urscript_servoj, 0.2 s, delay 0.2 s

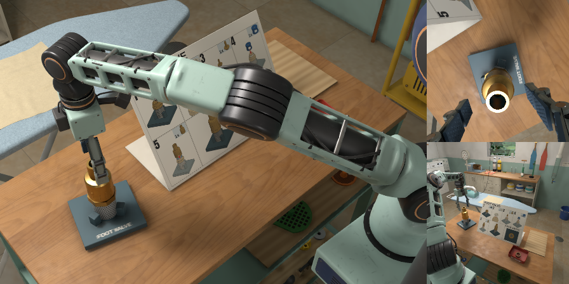R joints -57 54 -41 60 33 77 123, 531 389 211, 1 0 -100, -98 20 -1, 84. Torso joints 373. Base. Camera -191 638 1097, 52 -41 -75, -61 -79 1
servoj([-1.0015, 0.9345, -0.7195, 1.0423, 0.5701, 1.3410, 2.1533])
rq_move(100)
set_torso([0.373])
set_base([0.000, 0.000, 0.0000])

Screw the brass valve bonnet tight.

servoj([-1.0528, 0.7832, -0.7535, 1.1147, 0.5052, 1.4187, 2.1576])
